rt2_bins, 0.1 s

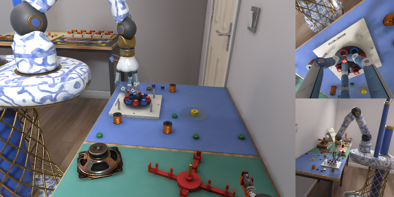R 368 121 74, 0 -1 -100, 88 48 0, 12, tips 0 -14 146, 12 6 147, -12 7 146. Base. Camera 547 -768 471, -10 90 -44, 99 11 1

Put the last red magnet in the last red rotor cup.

0 128 128 127 128 128 128 255 128 128 128 128 128 128 128 128 128 128 128 128
